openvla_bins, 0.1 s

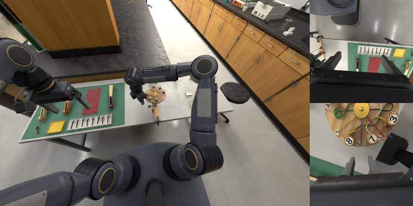R -94 -14 694, 7 51 86, 59 67 -44, 36. L -330 20 411, 0 55 83, -99 13 -9, 110. Camera 731, 0 -55 -83

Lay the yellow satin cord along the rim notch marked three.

131 119 116 126 118 118 83 128 128 128 128 128 128 255
